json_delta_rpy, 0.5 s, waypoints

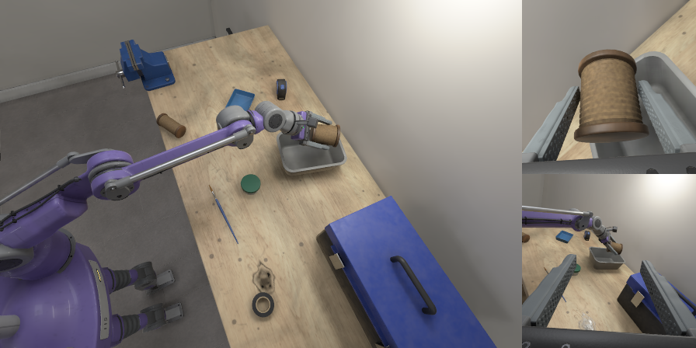R 398 -248 397, 66 74 -15, 74 -61 28, 80. L 912 154 124, 81 -21 -54, -46 -80 -38, 72. Camera 507 -172 797, 20 38 -90, 91 -40 3

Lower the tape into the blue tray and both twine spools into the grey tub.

{"right": {"position": {"x": 0.0, "y": 0.1, "z": 0.0}}, "left": {"position": {"x": 1.6, "y": 0.7, "z": -67.2}, "rotation": {"roll": 0.4, "pitch": 0.2, "yaw": 0.0}, "grip": 0.70}}
